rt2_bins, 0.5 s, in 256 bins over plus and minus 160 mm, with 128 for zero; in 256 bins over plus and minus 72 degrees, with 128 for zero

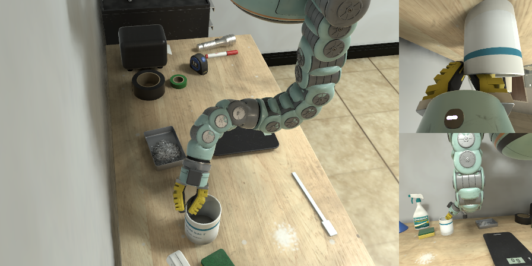R 376 -309 92, 59 -33 -74, 36 93 -12, 1. Camera 882 -419 900, -67 17 -72, 20 98 4

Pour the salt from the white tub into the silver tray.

0 128 128 128 128 128 128 123
